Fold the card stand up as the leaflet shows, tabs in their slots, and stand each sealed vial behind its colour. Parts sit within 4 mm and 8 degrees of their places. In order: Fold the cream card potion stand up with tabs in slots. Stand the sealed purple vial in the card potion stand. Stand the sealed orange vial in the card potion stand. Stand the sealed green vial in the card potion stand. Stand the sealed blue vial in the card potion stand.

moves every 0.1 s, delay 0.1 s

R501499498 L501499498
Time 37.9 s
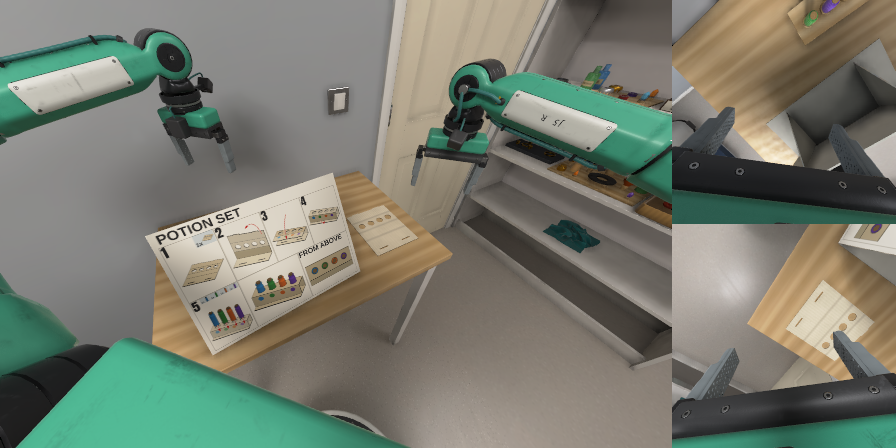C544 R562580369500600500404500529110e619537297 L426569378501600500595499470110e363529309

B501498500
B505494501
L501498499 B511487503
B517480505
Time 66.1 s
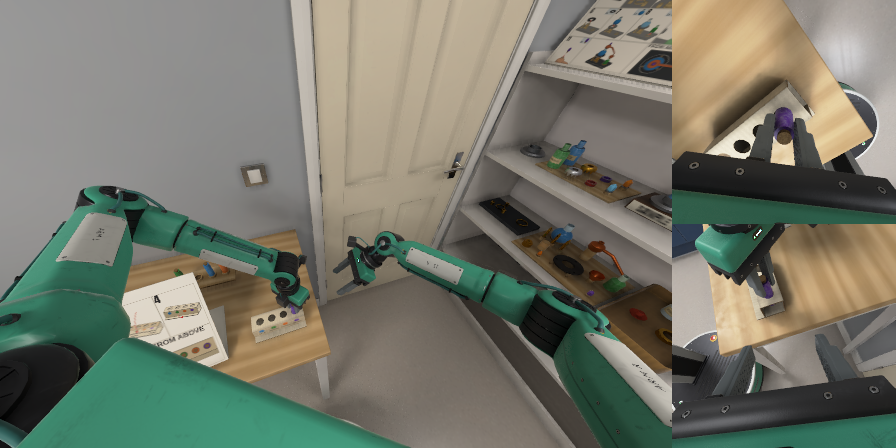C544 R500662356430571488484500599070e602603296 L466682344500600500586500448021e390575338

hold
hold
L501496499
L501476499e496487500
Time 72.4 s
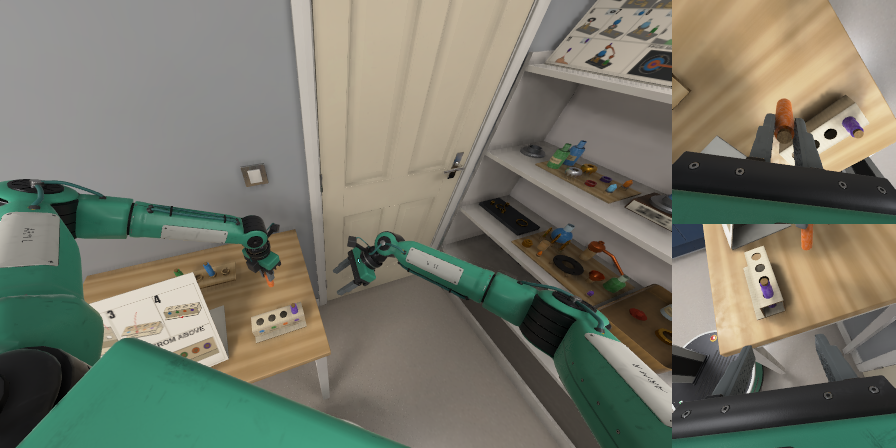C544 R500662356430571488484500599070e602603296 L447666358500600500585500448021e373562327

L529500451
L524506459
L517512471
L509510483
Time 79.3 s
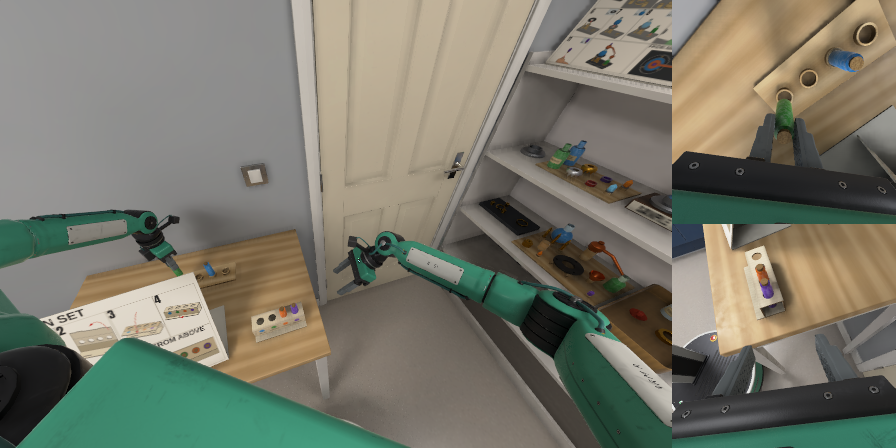C544 R501662356430571488484500599070e603603296 L355665378500600500585500447021e352561297

L530477506
L544490509
L552497511
L554499510e513499526
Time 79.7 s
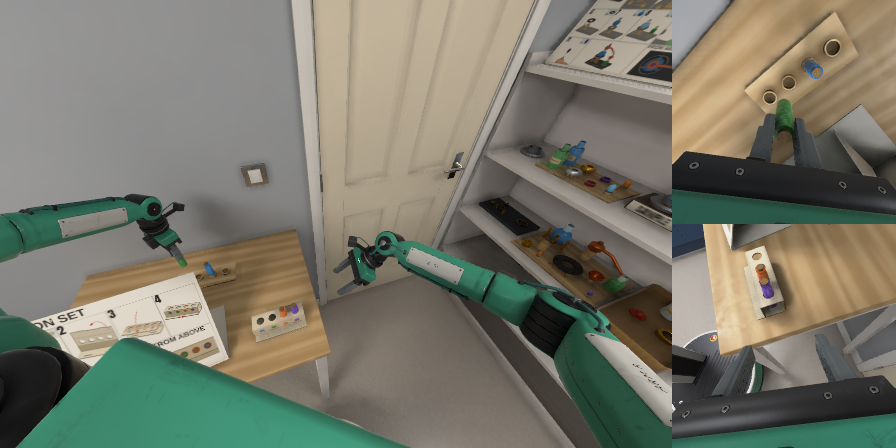C544 R501662356430571488484500599070e603603296 L370657381500600500585500447021e353560300

L553499509e515498528
L553499510501500500500e517497529
L554499510e519501529
L554499510e520502529
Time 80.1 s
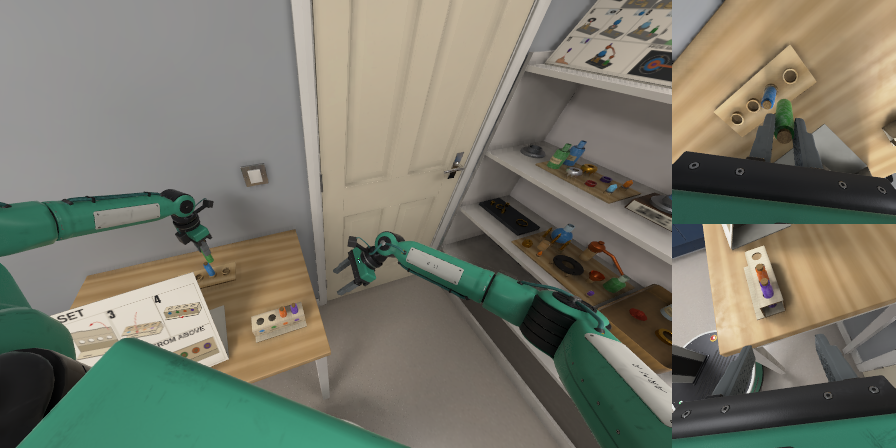C544 R501662356430571488484500599070e602603296 L392657386500600500585500447021e360559311

L553500508e521502528
L551499506e523501529
L548499499
L544501492
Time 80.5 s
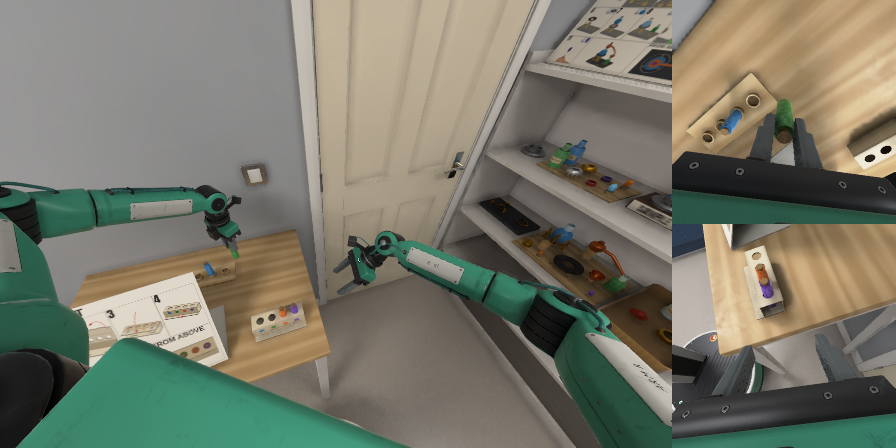C544 R501662356430571488484500599070e602603296 L413657389500600500585500447021e367559321

L539502484
L535503477
L530504469
L527505462e501501501
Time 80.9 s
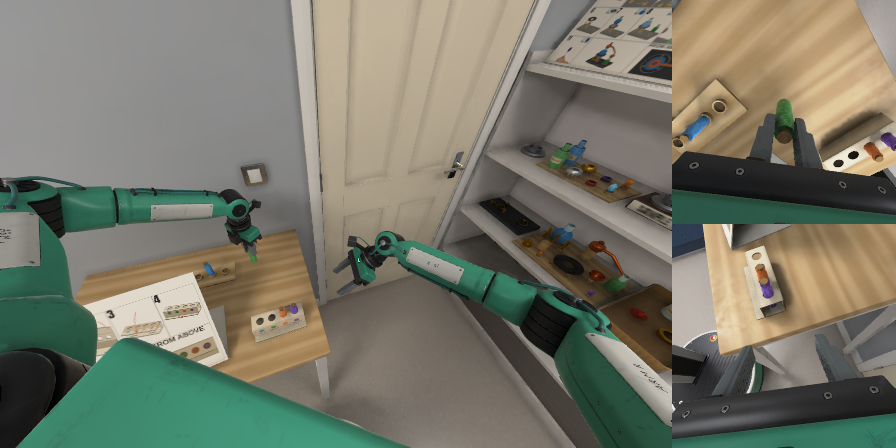C544 R500662356430571488484500599070e602603296 L429659382500600500585500447021e370560323

L524505455e498500498
L521505451500499500500e497500497
L520507448
L520507449
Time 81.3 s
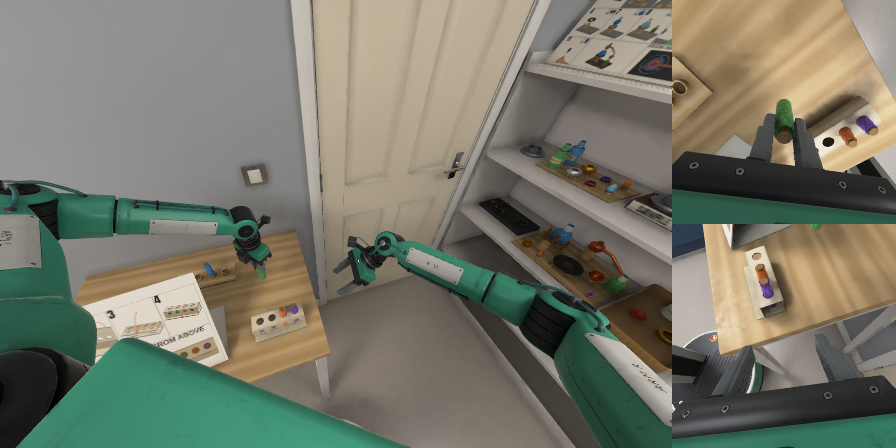C544 R500662356430571488484500599070e602603296 L439662363500600500586501448021e368561322

L520507449
L519507450
L516512460
L511516471
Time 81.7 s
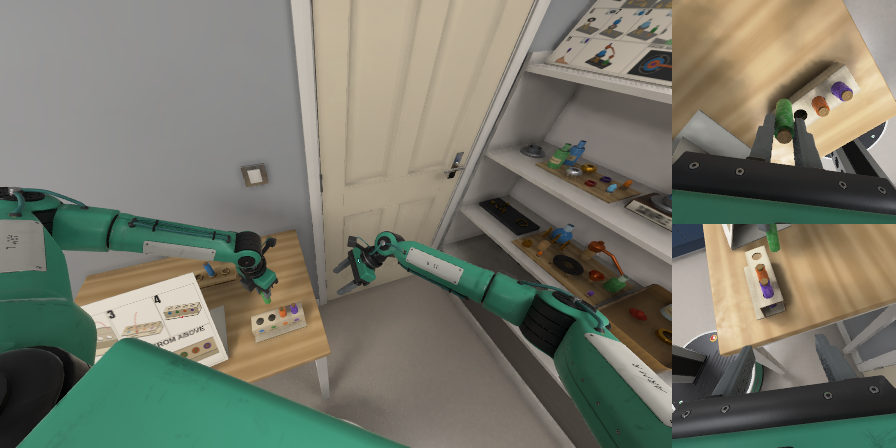C544 R500662356430571488484500599070e602603296 L446666343500600500586500448021e369565322

L506511485
hold
L501499498
hold
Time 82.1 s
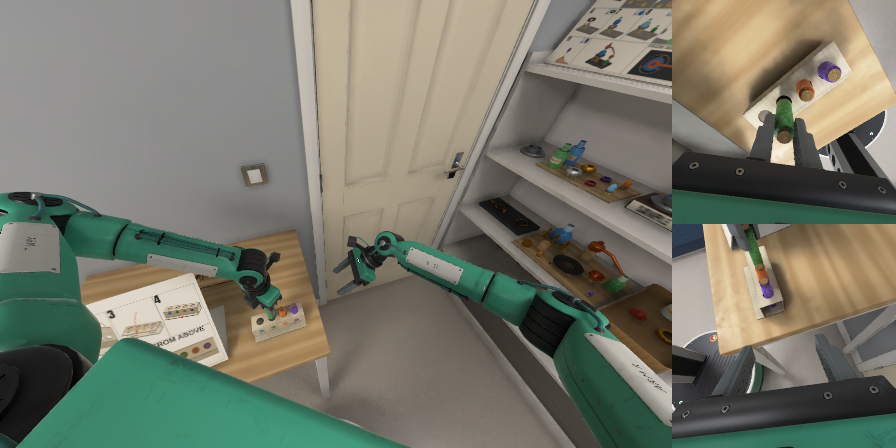C544 R500662356430571488484500599070e602603296 L448670338500600500586500448021e370567323

hold
L500502499
L500507500e505501505
L500511500e505501506
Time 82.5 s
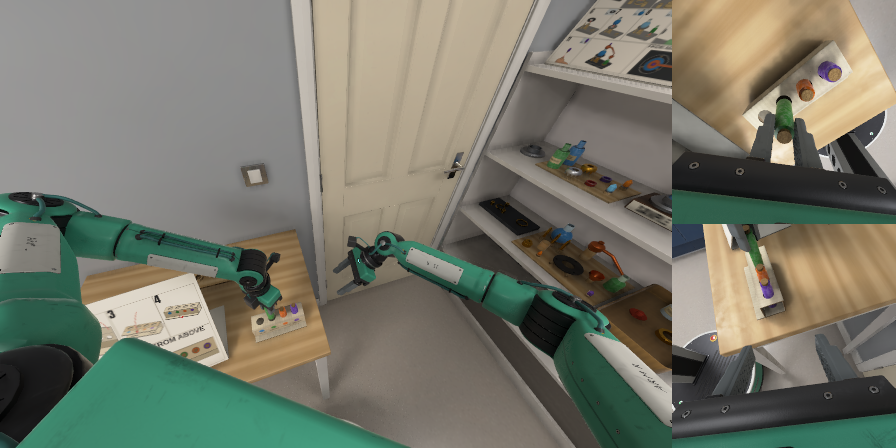C544 R500662356430571488484500599070e602603296 L448671338500600500586500448021e371567324

L501513499
L500519498
L500522499
L501520499
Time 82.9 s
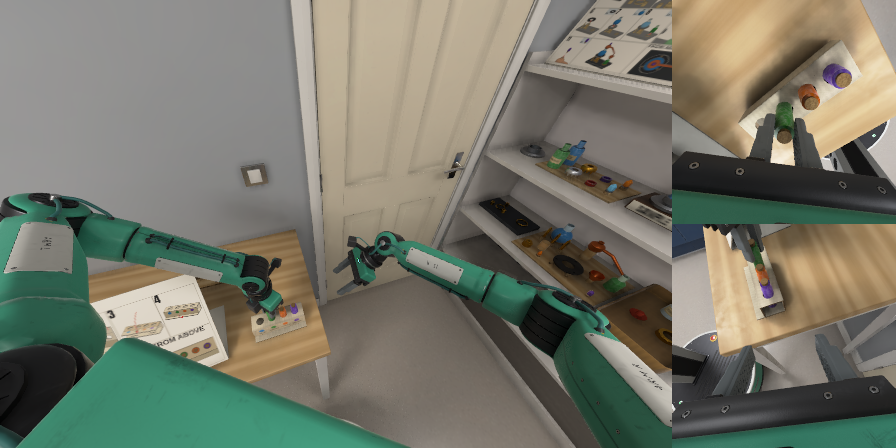C544 R500662356430571488484500599070e602603296 L448679338500600500586500448021e373570326

L501515499501500500519
L501507499
hold
L500499498
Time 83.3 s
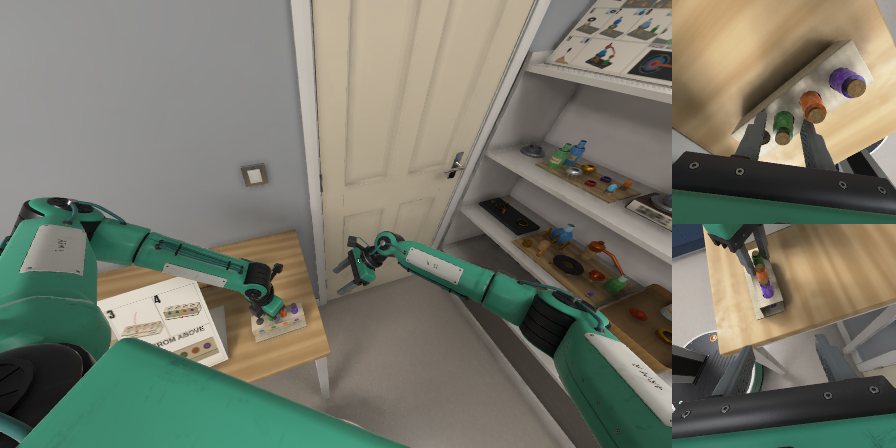C544 R500662356430571488484500599070e602603296 L448683338500600500586500448040e375572327

L500495498
L501477499
L500458502e488480492
L495459513e488477492
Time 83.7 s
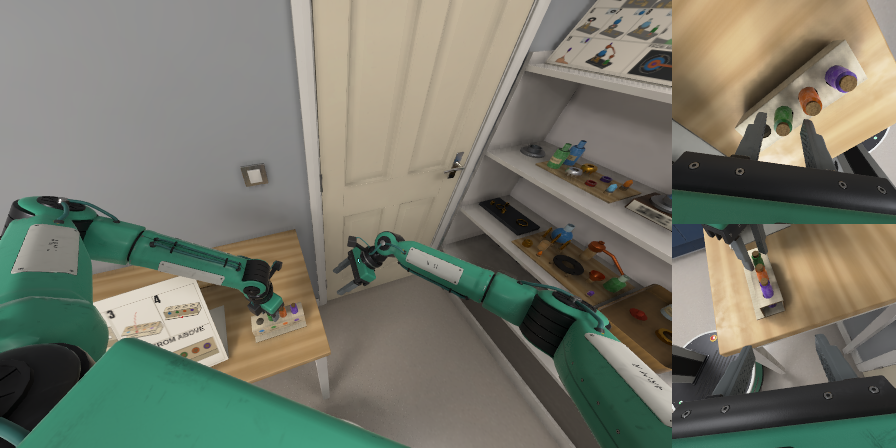C544 R500662356430571488484500599070e602603296 L448675338500600501585500448040e372568324

L490473525
L485486539
L482493547
L481496550
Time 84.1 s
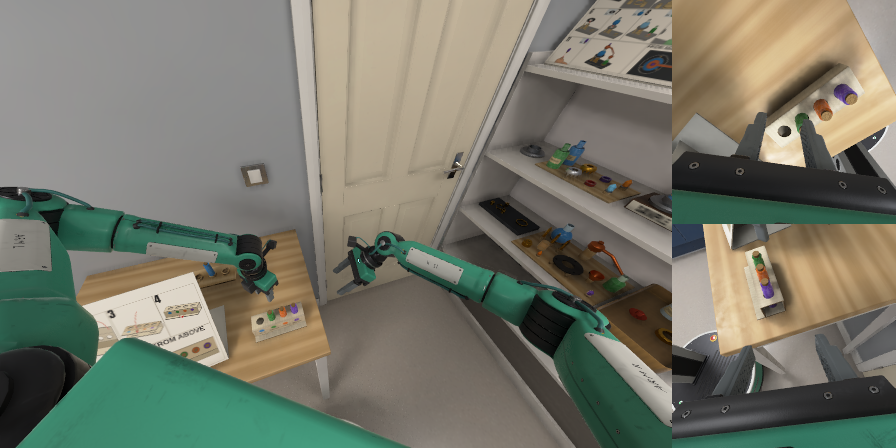C544 R500662356430571488484500599070e602603297 L442667353500600500585500448040e369563323

L481496550
L481496549500500500500
L480496547e510498510
L477497543e509499509
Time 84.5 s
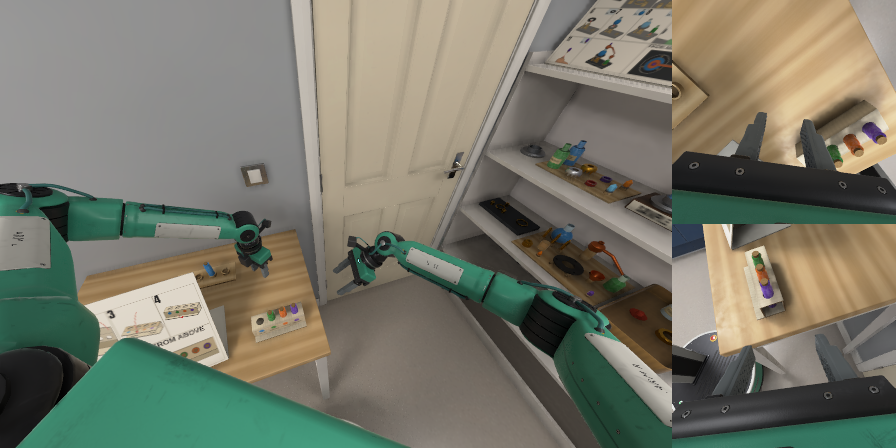C544 R500662356430571488484500599070e602603296 L434667375500600500585500448040e371563325

L474497537e505499505
L468498528e500501500
L464498521e497501497
L459499512e493501493
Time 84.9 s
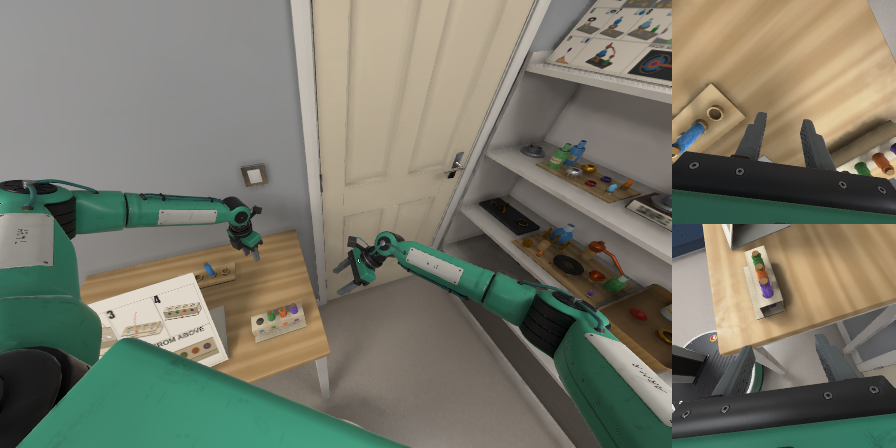C544 R500662356430571488484500599070e602603296 L421666388500600500585500448040e371562324

L456500506
L452501499
L448502493
L447502490500501500500
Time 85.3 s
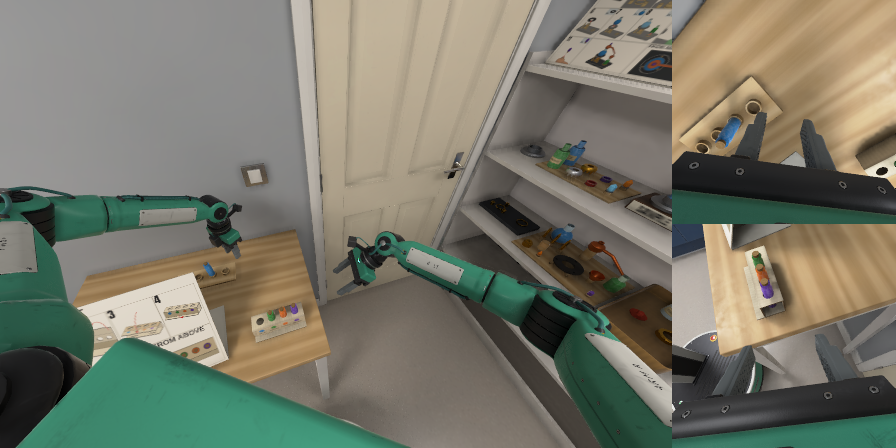C544 R500662356430571488484500599070e602603296 L401667389500600500585500448040e364563317

L447502490
L454505491
L462508493500500501500
L478506495e500499500
